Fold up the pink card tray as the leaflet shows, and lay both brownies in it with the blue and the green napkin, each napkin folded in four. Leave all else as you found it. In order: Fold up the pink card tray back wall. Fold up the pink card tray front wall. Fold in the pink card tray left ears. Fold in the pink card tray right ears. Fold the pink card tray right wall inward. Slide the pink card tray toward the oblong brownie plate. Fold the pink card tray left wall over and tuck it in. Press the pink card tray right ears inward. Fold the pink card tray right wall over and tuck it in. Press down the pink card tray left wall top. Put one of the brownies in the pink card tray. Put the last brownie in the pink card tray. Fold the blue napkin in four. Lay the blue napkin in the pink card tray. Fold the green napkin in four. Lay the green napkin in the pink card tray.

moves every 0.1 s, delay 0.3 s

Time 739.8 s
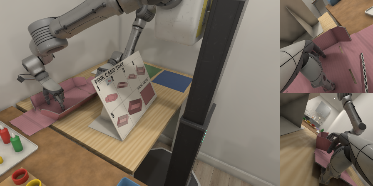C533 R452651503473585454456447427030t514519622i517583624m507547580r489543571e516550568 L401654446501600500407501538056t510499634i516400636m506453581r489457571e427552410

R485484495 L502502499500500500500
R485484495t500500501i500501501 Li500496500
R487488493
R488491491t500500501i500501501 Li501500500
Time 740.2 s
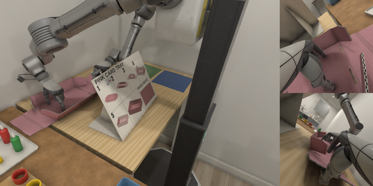C533 R447648503472585456455447428031t514517623i517583624m507547580r489543571e515548569 L401654446500600500407500538057t510499634i516400635m506453581r489457571e427552410

R488494490e488498490
R488494489t500500502i500502502e487498489
R490495488i500503503 Lt500499500i500501500
R492495487t500501502i500501502
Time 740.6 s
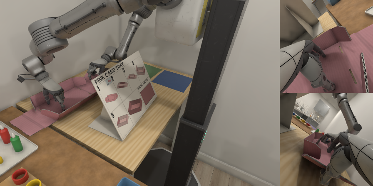C533 R440643500472585456455447428034t514515624i516584625m507547580r489543571e512545568 L401654446500600500407500537058t510500634i516397635m506453581r489457571e427552410

R493496485t499497504i500503503
R494497485t500500503i500503503
R497499489t500503501i500502502 Lt500498501i499502501
hold
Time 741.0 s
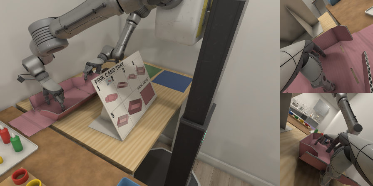C533 R436640496472585456455448428039t513511627i516587628m507547580r489543571e508544565 L401654446500600500407500537059t510500633i517397635m506453581r489457571e427552410

Rt501504500
Rt500502500
Lt500490501i500510501m500500498r500500499
Lt501481500i501520501m500500496r500500497
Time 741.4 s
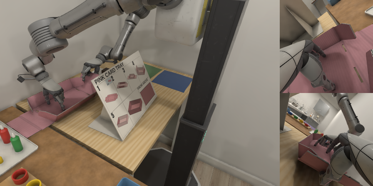C533 R435640493472585456455448428042t512510629i516590630m507547580r489543571e507544564 L401654446500600500407500538059t510500634i517397636m506453581r489457571e427552410

R501496500498500501500t500500501i500501501 Lt501472499i501529500
R501490501496499503500 Lt501476499i501524500m500500497r500500497
R501486503495499503500t500500501i500502502 Lt499491499i501512499m500500497r500500497
R501483505494499503500 Lt497506500i500501500m500500497r500500497
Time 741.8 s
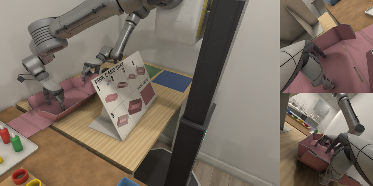C533 R435640493472585455455447428041t513511629i516590630m507547580r489543571e507545563 L402654446500600500407500538048t512492635i516404636m506453578r489457569e427552410

R500485502495499503500t500499502i500502503 Lt497512501i500496500m500500497r500499497
R497489494497499502500t500500502i500502503 Lt497514501i500493500m501500497r500499497
R493493487t500500502e491498492 Lt497514500i500492500m501500497
R491494485t500501501i500503501e489498490 Lt497514500i500491500r500499499
